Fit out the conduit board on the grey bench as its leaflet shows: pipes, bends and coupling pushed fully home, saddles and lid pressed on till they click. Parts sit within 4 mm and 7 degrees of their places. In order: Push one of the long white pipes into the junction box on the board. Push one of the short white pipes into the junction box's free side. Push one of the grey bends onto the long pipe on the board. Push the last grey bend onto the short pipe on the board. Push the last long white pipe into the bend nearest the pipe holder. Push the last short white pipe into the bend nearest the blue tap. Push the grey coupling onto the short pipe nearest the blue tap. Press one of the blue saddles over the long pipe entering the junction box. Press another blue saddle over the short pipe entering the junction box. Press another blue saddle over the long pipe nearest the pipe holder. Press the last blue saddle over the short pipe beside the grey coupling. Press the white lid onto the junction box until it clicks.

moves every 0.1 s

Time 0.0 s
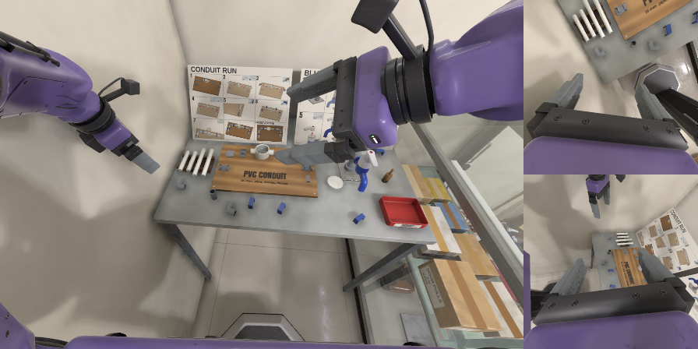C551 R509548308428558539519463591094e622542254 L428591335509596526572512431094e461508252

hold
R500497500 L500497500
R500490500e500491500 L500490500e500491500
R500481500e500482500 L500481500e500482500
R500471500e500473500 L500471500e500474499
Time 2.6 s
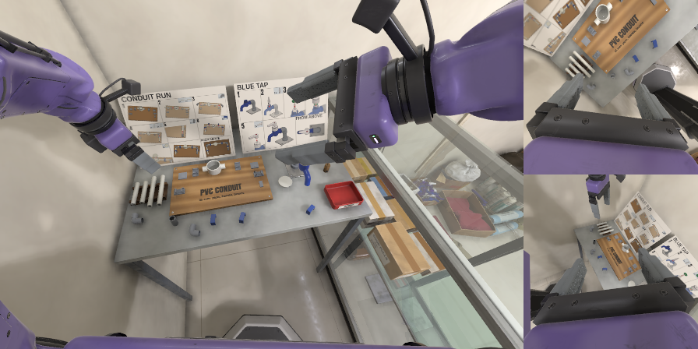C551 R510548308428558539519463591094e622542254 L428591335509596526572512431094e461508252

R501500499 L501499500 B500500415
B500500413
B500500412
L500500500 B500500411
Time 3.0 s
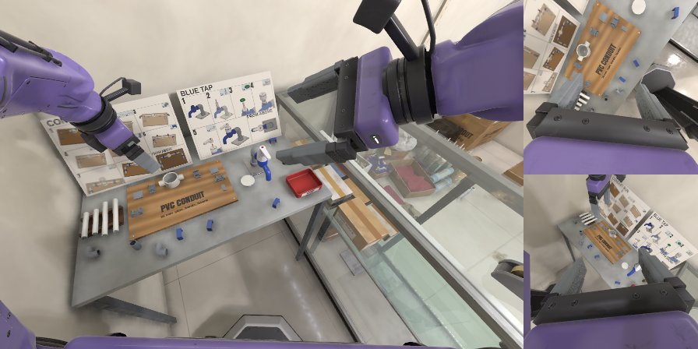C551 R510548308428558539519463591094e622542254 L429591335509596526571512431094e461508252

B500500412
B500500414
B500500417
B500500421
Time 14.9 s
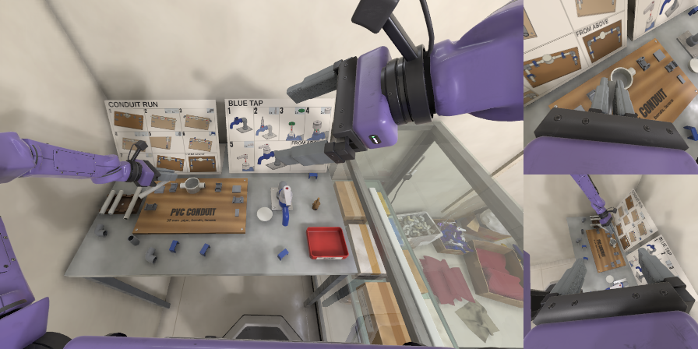C551 R509548308428558539519463591094e622542254 L423649368555571544567494426014e401547289

L588506501503537501500
L587509501503536501500
L586513501503534500500
L584516501503533500500
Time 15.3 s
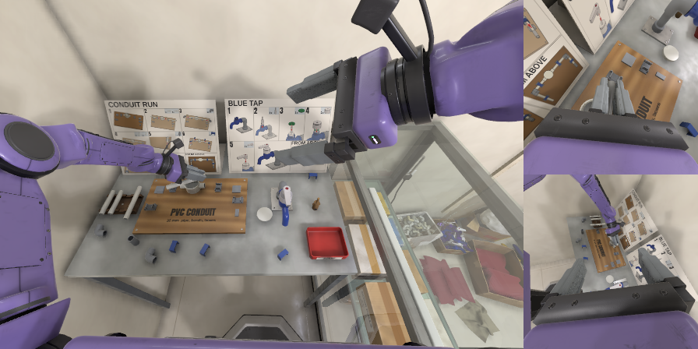C551 R509548308428558539519463591094e622542254 L449652368567571522534497406014e413552298

L580520501502529500500
L573522501502524500500
L558521500502518500500
L542518500501512500500
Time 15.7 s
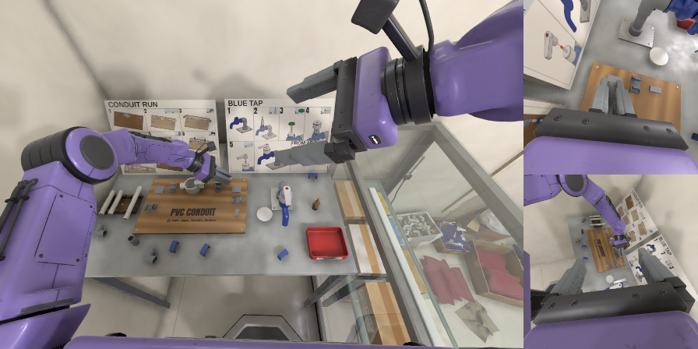C551 R509548308428558539519463591094e622542254 L472658368571571503506499400014e426563304

L524512500
L512506500
hold
hold
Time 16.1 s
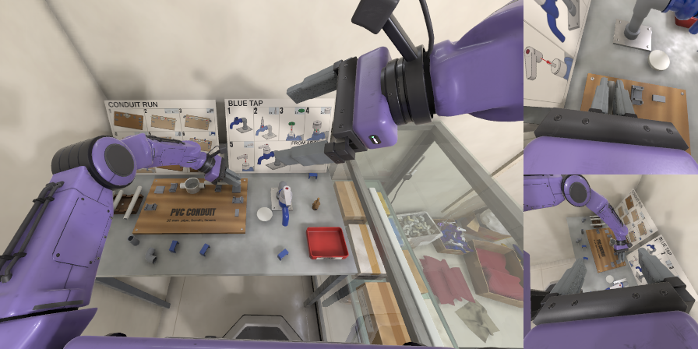C551 R509548308428558539519463591094e622542254 L479661368571571500500499400014e430567305

hold
L500504500501500500500
L500508500
L500512500
L500512500
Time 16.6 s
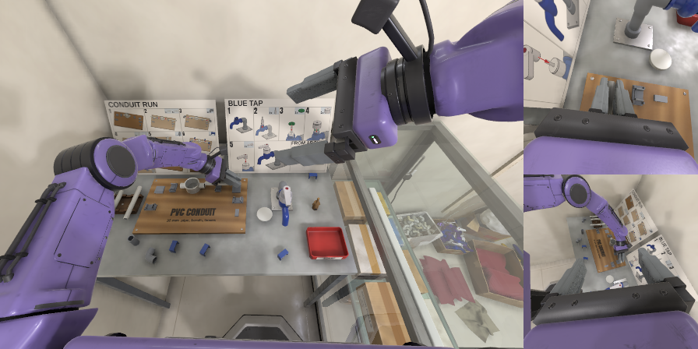C551 R509548308428558539519463591094e622542254 L479663368571571500500500400014e430569306

L500510500
L500508500
L498505500
L495503500
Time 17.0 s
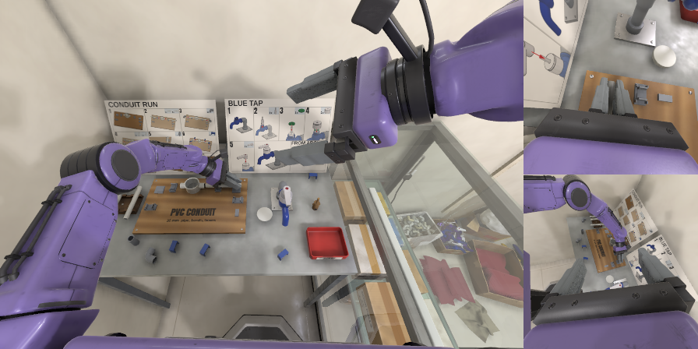C551 R509548308428558539519463591094e622542254 L479666368571571500500500400014e430571306

L492501500
L489500500
L488500500
L487500500
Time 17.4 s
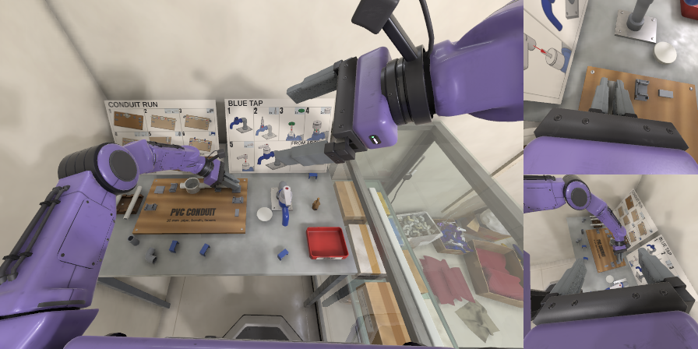C551 R509548308428558539519463591094e622542254 L476666368571571500500500400014e429571306

L488500499
L489500499
L492500500
L495500500
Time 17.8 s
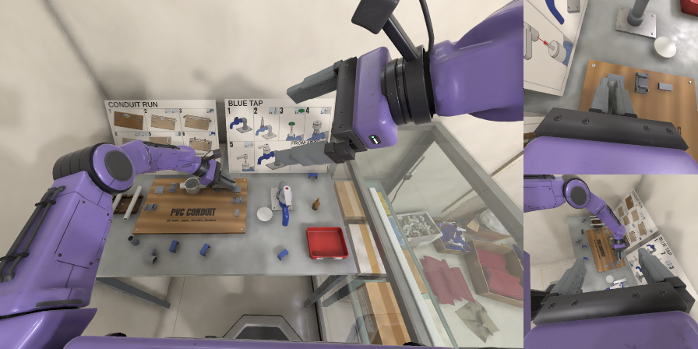C551 R509548308428558539519463591094e622542254 L473666368571571500500500400014e427571305

hold
hold
hold
L497500500500500500513
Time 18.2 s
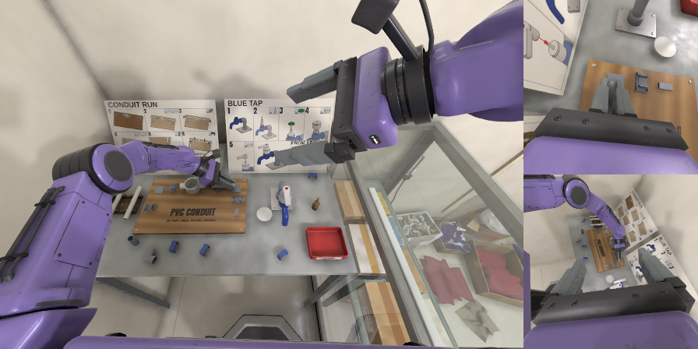C551 R509548308428558539519463591094e622542254 L472666368571571500500500400014e427572305

hold
hold
L501500500
L502498500
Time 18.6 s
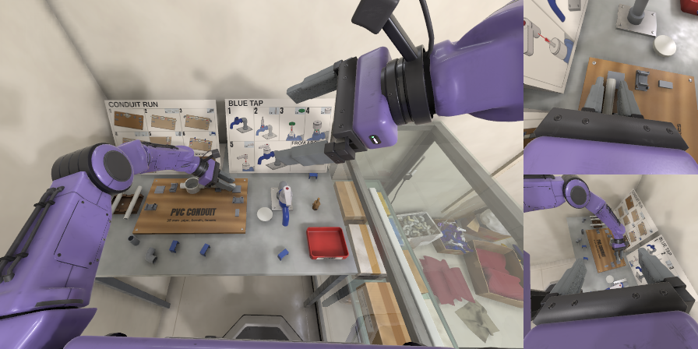C551 R509548308428558539519463591094e622542254 L472666368571571500500500400027e427572305

L502491500
L499483499501499500500
L488478499501494501500e492471496
L474477498502488501500e483462491
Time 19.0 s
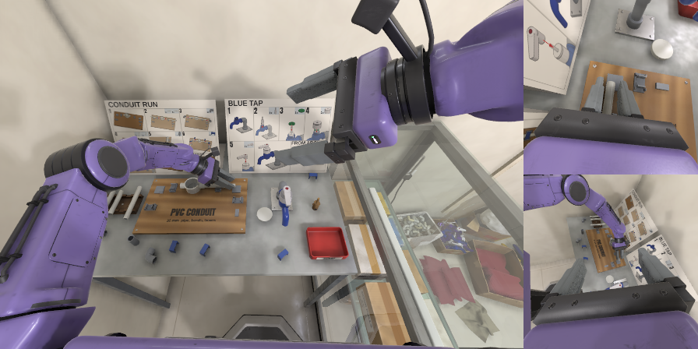C551 R509548308428558539519463591094e622542254 L471662368571571502502501400027e426568305

L453480497503479502500
L435484496504471503497
L422488495505466504500
L415492494505463505500
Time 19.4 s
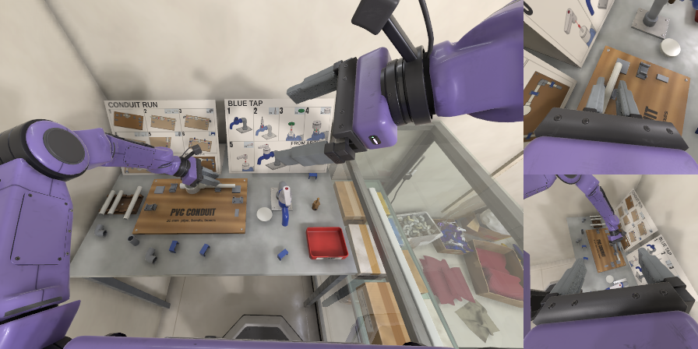C551 R509548308428558539519463591094e622542254 L455657368566572522527505404024e415555300

L412495494504462505500
L412497494503462506500
L412499494503463506500e451491462
L412501494502463506500
